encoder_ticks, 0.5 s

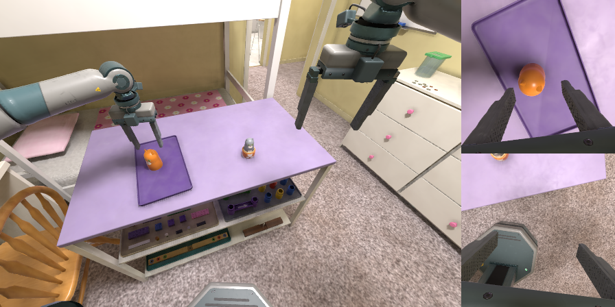R joints 107 46 -77 116 -68 107 -106, 494 -225 1093, 0 0 -100, 0 -100 0, 128. L joints 88 52 -86 100 -91 91 -123, 617 331 888, 1 -1 -100, 16 -99 1, 75. Torso joints 630. Base. Camera 135 3 1356, 69 2 -73, 3 -100 0
3263,2571,1169,3366,1275,3260,847,128,3049,2641,1064,3181,1011,3087,644,75,630,0,0,2048

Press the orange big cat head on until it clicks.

3263,2570,1169,3366,1275,3260,847,128,3043,2656,1062,3180,1005,3084,628,75,630,0,0,2048
